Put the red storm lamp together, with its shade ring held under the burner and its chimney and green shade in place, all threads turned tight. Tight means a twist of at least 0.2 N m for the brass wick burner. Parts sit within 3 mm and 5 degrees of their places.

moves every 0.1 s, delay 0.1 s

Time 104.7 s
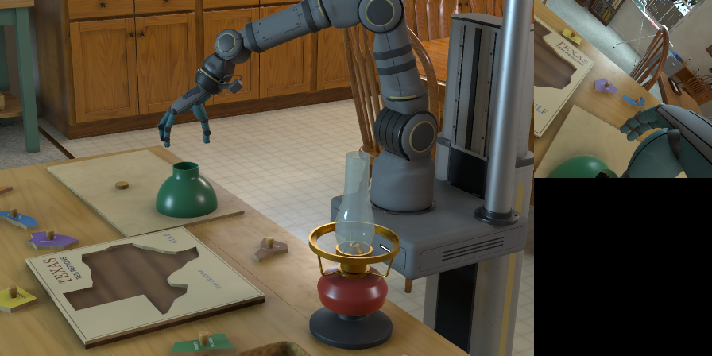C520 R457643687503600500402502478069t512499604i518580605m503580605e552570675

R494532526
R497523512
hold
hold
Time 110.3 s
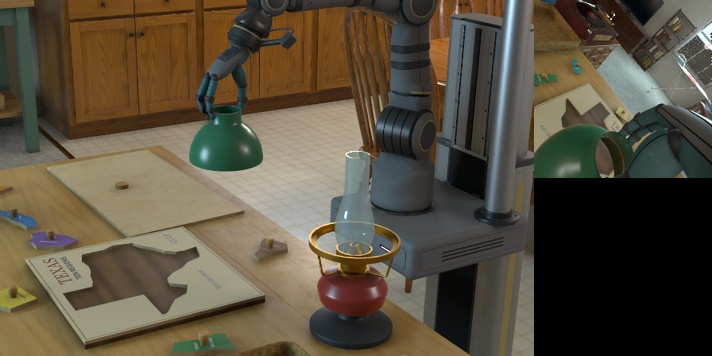C520 R483607626502600501420503441049t513507604i517569605m503568605e569567681

R541459437500489499500
R543460439500488499500
R545461440499488499500
R546463442499488500500
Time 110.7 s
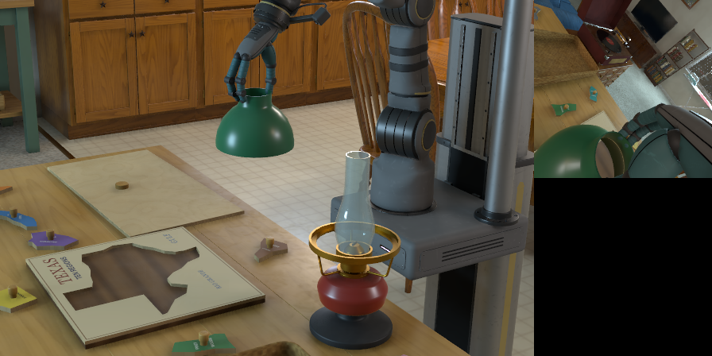C520 R497594605502600502428503431049t512507604i517569605m503568605e568567677

R546465444499489500500
R546469446500489500500
R547474448500490500500
R548481450500490500500
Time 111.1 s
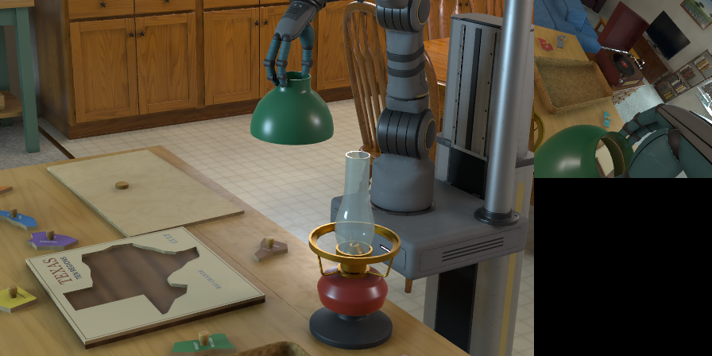C520 R514581584502600503438503421049t512507604i517569605m503568605e564569665

R550489451499491499500
R547503455499491499500
R543521461499491499500
R532537471499491500500
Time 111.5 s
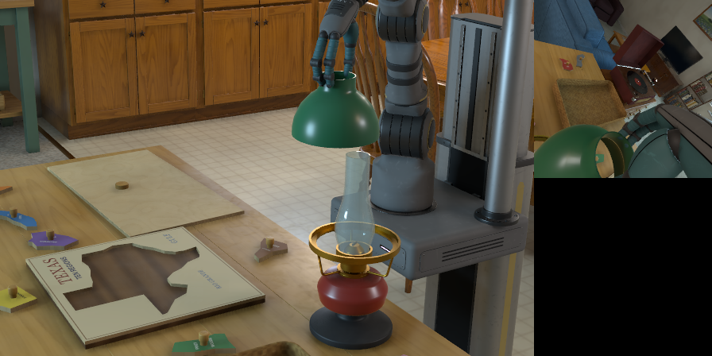C520 R529580570502600503446503416049t512507604i517569605m503568605e563571657

R520547483500492500500
R509546493500494500500
R503537499
R500524501
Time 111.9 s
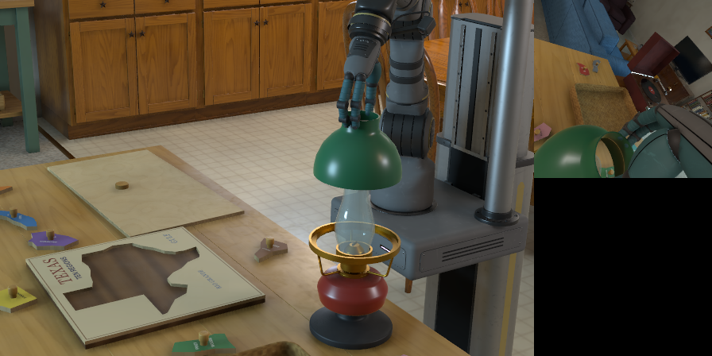C520 R536594564502600503453503412049t512507604i517569605m503568605e565570659

hold
hold
hold
hold
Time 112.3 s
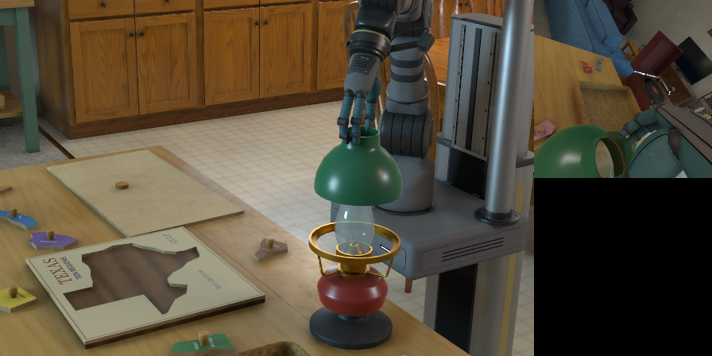C520 R536599564502600503454503411049t512507604i517569605m503568605e566570661

hold
hold
hold
R499499502
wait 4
R499506500
R498515500
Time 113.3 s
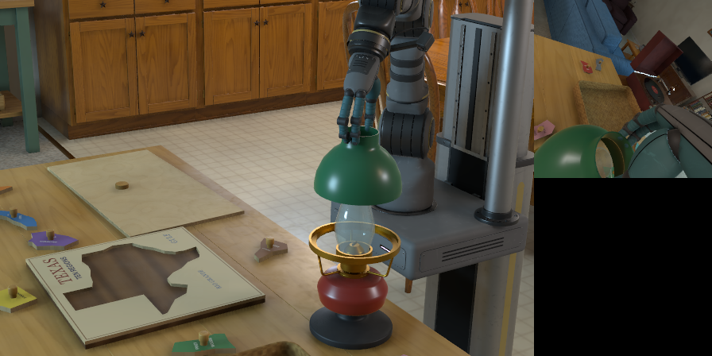C520 R536599564502600503454503412049t512507604i517569605m503568605e566570661

R498524500
R498530500
R498534500
R499535500
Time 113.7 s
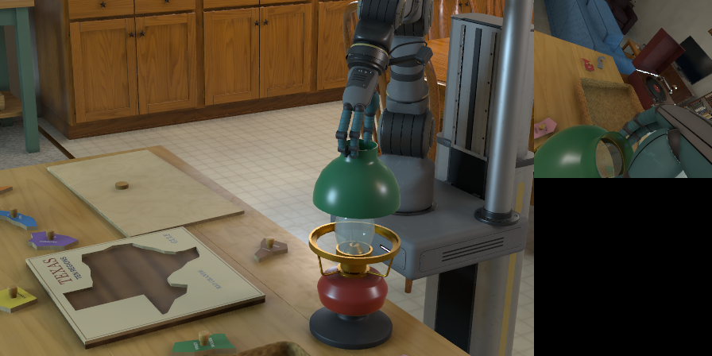C520 R536605564502600503454503412049t512507604i517569605m503568605e566569662

R499532501
R499526501
R499516501
hold
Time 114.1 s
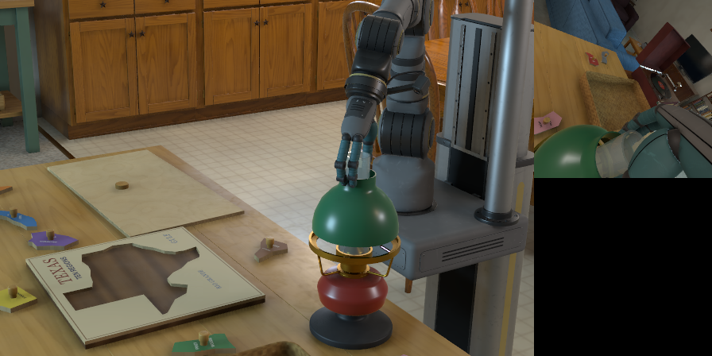C520 R535617564502600503454503412049t512507604i517569605m503568605e566569663

hold
hold
hold
R500500501
R500501501
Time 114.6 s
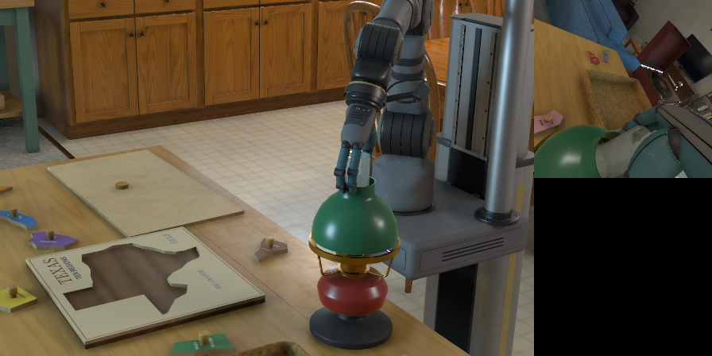C520 R535619564502600503454503412049t512507604i517569605m503568605e566569663

R500502501
R499503501
R499504501
R499505501
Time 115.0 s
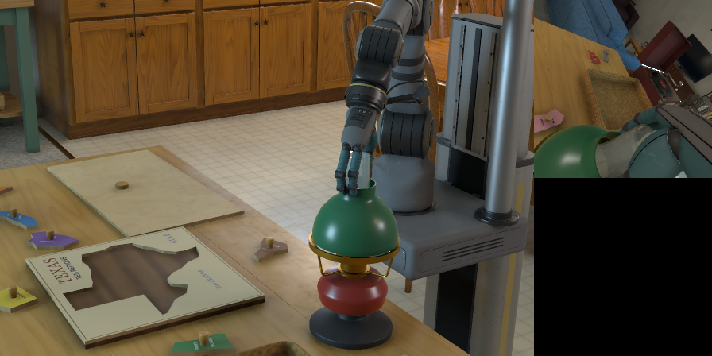C520 R536620564502600503454503411049t512507604i517569605m503568605e566569663

R499505501
R499505501
R499504501
hold
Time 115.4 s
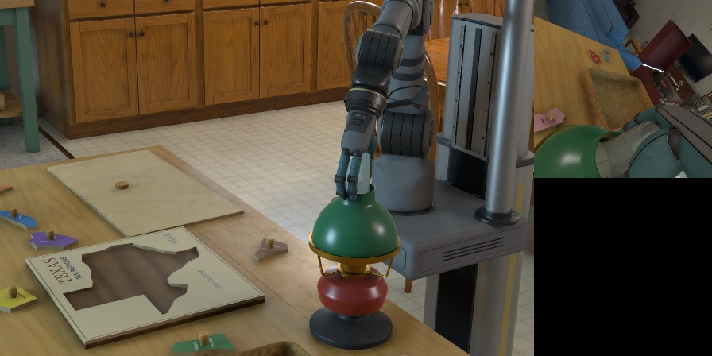C520 R536622564502600503454503411049t512507604i517569605m503568605e566569663

hold
R499499500
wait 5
Rt500510500i500494500m500497500
Rt500501500i500499500m500499500
R499498501t500499500i500501500m500501500
Rt500499500i500502500m500502500
R499497500t500499500i500502500m500502500
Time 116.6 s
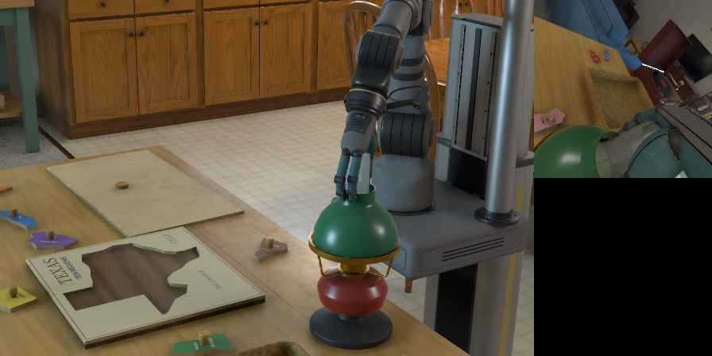C520 R536622564502600503454503412053t512505604i518570606m503569605e566569663

R499496500t500498500i500503500m500503500
R499490500t500493500i500508500m500509500
R500481501t500488500i500513500m500514500
R499465501t501487499i500513500m501516500
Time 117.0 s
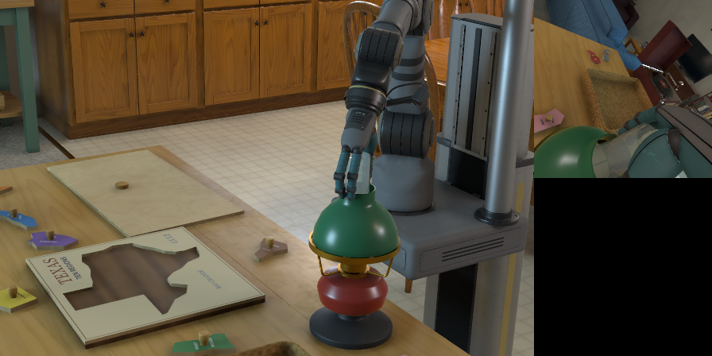C520 R536620564502600503454503412064t512500604i518576606m503576606e566569663

R499450502i500509499
R495439505i500505498
R490437510t500499500i500502499
R479446522
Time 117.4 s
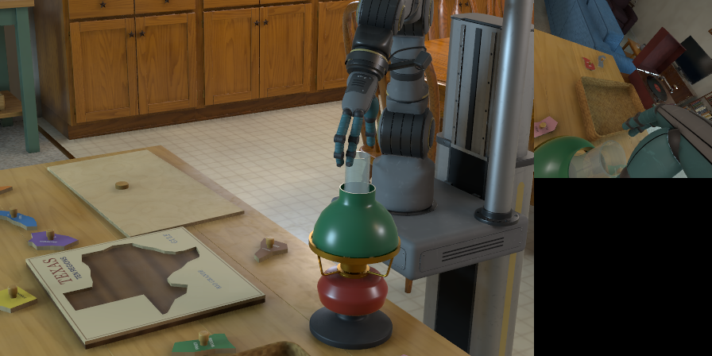C520 R535603565502600503454503412081t513489603i518588604m504589606e566569662

R468460534i500501500
R460476544
R457488548
R461496543
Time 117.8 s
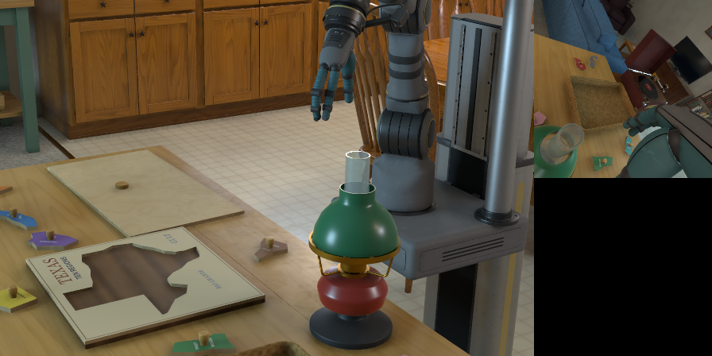C520 R525591575502600502454503411081t513489603i518590604m504589606e565569665

R469499534
R481500521
R490500510
hold
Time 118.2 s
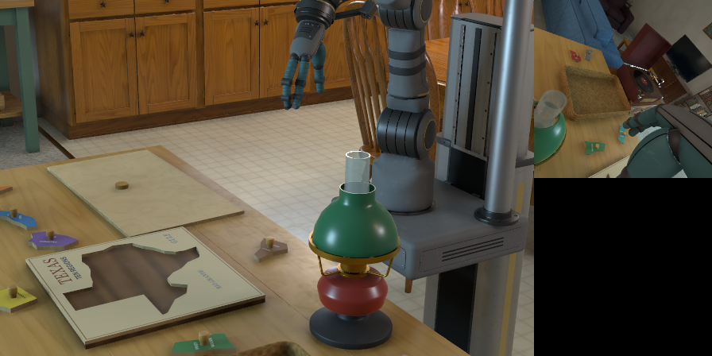C520 R516590586502600502454503411081t513489603i518589604m504589606e566568671

hold
hold
hold
hold
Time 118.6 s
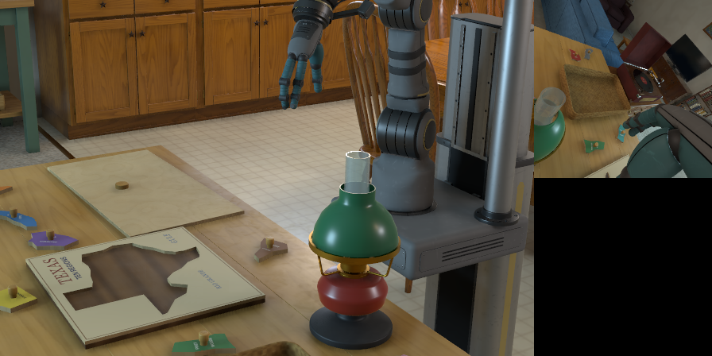C520 R515590586502600503454503412081t513489603i518589604m504589606e566568671

hold
hold
R499500500
hold
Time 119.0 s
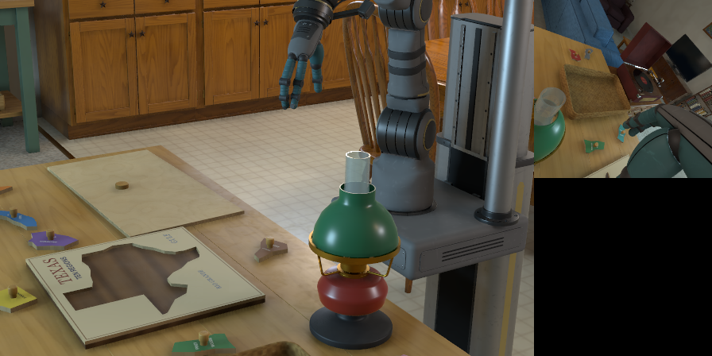C520 R515590586502600503454503412081t513489603i518589604m504589606e566568671

hold
hold
hold
hold
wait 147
done
